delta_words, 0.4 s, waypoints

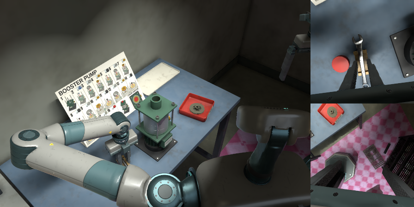R 548 669 854, 0 100 1, 99 0 14, 128. L -138 1068 737, 0 100 1, 83 0 56, 29. Base. Camera 1088, 0 69 72, 100 0 0

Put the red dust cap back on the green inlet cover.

R right 1 tipaway 0 L left 30 up 41 near 16 cw 25 open 16 B500500500
